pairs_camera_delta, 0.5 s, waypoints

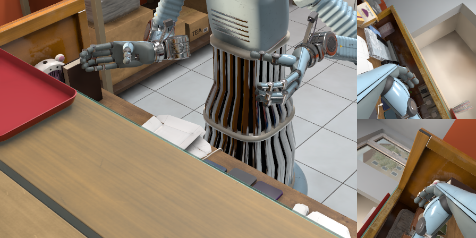R -207 -170 1680, -29 42 -86, -96 -10 27, 108, tips 16 23 126, 25 155 127, 7 155 127, -11 156 122, -28 156 103. L 191 -112 1406, -99 -8 -8, -1 -66 75, 108, tips 16 -23 126, 25 -155 127, 7 -155 127, -11 -156 122, -28 -156 103. Camera 1018, -5 -82 -57

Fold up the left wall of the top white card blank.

L: position x=+0 y=+0 z=+0 grip=-19 thumb thumb_x=+63 thumb_y=-74 thumb_z=-29 index index_x=+3 index_y=-39 index_z=-27 middle middle_x=-1 middle_y=-43 middle_z=-14 ring ring_x=-4 ring_y=-27 ring_z=-12 little little_x=-6 little_y=-8 little_z=-8
